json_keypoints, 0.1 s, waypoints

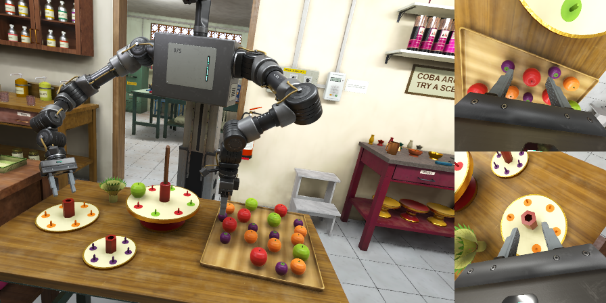R 501 -298 90, 32 56 -77, 86 -50 0, 46. L 371 270 112, 0 0 -100, -97 -24 0, 67. Base. Camera 1208 440 578, -94 -20 -29, -25 96 13
{"right": {"points": [462.6, -364.3, 182.4, 472.5, -280.9, 90.5, 529.8, -314.3, 90.2]}, "left": {"points": [370.6, 270.2, 232.1, 328.3, 259.7, 112.2, 412.8, 280.3, 112.1]}, "base": [0.0, 0.0, 0.000]}

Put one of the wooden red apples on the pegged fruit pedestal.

{"right": {"points": [461.7, -364.0, 182.9, 472.1, -280.8, 90.8, 529.1, -314.5, 90.6]}, "left": {"points": [350.0, 300.6, 196.7, 307.1, 290.3, 76.9, 391.6, 311.0, 76.5]}, "base": [0.8, 0.0, 0.000]}
